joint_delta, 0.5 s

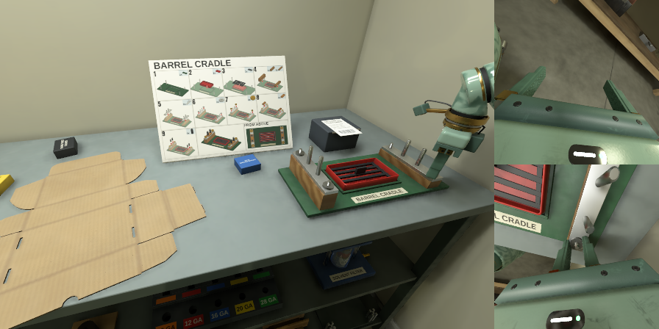R joints 125 65 -111 58 -118 111 -76, 549 -586 905, 0 0 -100, 52 -86 0, 22. L joints -1 26 -47 36 78 -77 45, -113 357 383, -86 -8 -51, -27 91 31, 110. Torso joints 184. Base. Head -14 34. Camera 224 -22 1234, 80 -20 -56, -25 -97 0

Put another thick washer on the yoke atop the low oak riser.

R498501501502501498501512 L500500500501500500501500 B500500500
